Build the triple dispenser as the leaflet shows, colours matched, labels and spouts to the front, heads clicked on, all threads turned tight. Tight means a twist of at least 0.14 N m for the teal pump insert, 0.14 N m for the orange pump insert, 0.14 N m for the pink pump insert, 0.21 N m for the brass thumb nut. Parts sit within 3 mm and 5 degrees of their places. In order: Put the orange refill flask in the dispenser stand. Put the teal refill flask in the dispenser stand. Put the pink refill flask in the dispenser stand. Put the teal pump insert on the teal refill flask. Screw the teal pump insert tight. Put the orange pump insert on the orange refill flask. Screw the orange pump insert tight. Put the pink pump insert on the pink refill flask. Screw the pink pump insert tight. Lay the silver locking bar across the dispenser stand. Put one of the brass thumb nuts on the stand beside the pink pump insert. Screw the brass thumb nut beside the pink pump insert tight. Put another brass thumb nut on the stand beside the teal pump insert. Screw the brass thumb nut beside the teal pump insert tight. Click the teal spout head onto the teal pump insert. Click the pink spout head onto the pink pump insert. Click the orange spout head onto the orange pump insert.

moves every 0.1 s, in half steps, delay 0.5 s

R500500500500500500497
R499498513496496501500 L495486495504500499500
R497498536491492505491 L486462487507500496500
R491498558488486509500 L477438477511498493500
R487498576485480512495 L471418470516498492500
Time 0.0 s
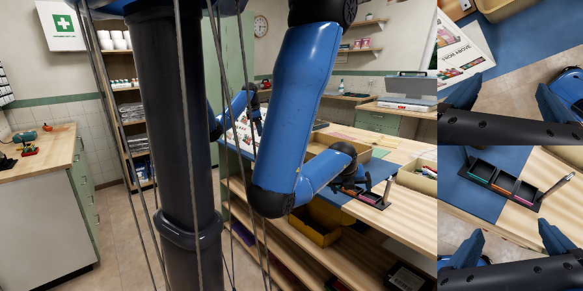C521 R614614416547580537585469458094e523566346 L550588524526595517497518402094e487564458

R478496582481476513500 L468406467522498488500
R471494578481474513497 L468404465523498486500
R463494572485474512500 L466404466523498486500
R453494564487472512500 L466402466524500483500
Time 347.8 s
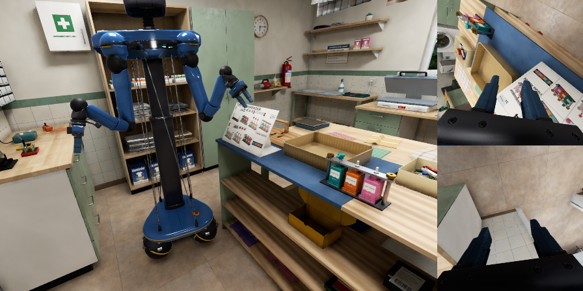C521 R310595504486595471553482417069e346584581 L535558559552576460441566547039e470580608

B465488499
B471490499
B479493499
B486495500
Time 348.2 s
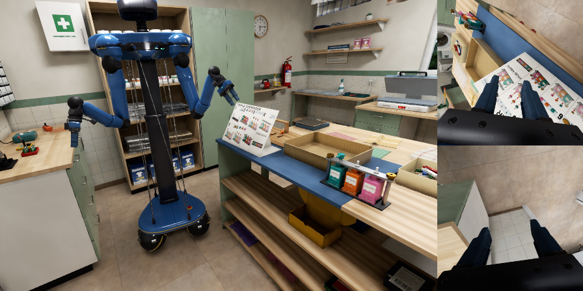C521 R294595523486595471553482417069e331584600 L519557577552575460441566547039e454580627

B493497500
B497501500
B498506500
B497512499
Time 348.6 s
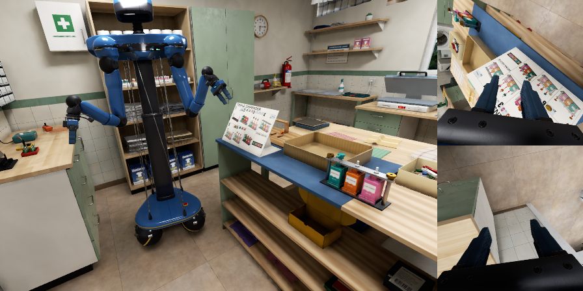C521 R285595535486595471553482417069e322584611 L510557588552575460441566547039e445580637

B495517499
B492523499
B490528499
B489533498
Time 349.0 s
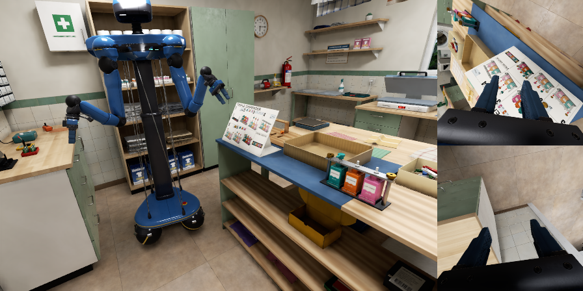C521 R284595536486595471553482417069e321584613 L509558589552576460441565548039e445580639

B489537498
B488541498
B486543498
B485546498
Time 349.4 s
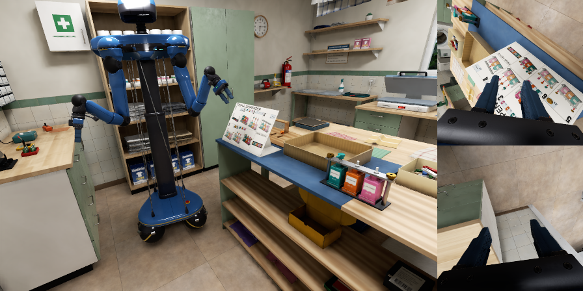C521 R292595543486595471552482417069e329584620 L517558595552576460441565548039e453580645

B484548498
B484549497
B484550497
B484550498
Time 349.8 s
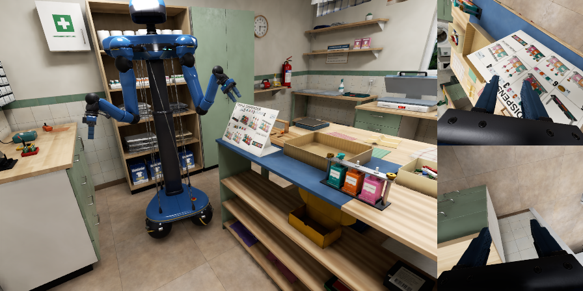C521 R306595554486595471552482416069e344584631 L532558605551576460442565548039e467580656

B484548498
B485547497
B486545497
B487542498
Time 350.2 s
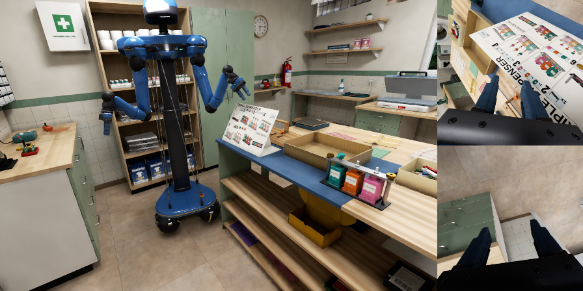C521 R323595570486595471551482416069e361584646 L549558619551576459442566548039e485580670

B488538499
B489535498
B490530498
B492525499
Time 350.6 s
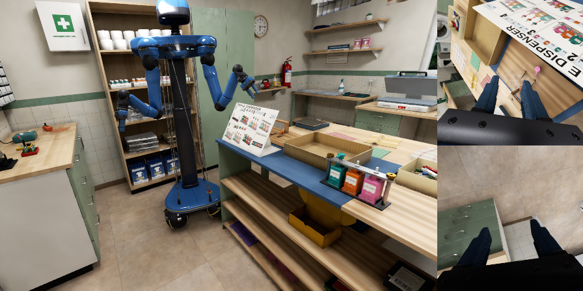C521 R340595584485595471551482416069e379584660 L566558631551576459442565549039e503580683

B493520499
B495514499
B497508500
hold
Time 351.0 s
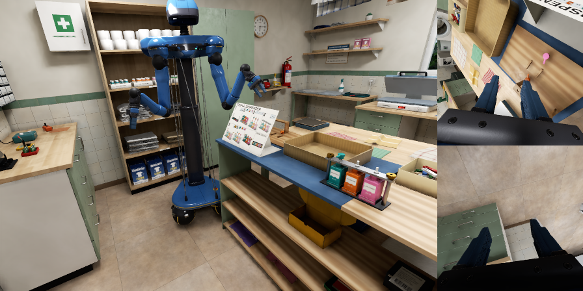C521 R353595594485595471550482415069e391584670 L579558640550576458442565549039e516580692

hold
hold
hold
hold
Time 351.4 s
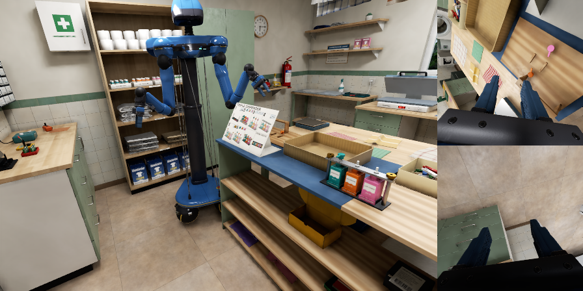C521 R358595599485595471550482415069e397584674 L585558644550576458443565549039e521580696

hold
hold
hold
hold
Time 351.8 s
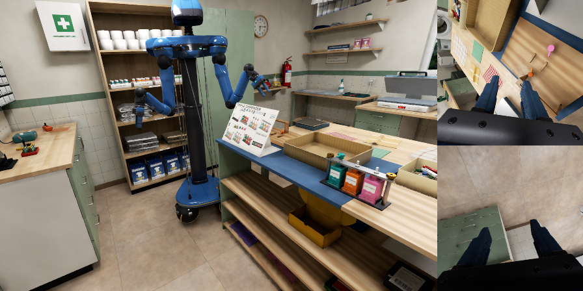C521 R358595598485595471550482415069e397584674 L584558644551576458443565549039e521580696

L498522494502500508500
L499550488504502515500
L502576483504502524500
L503590481506502530500
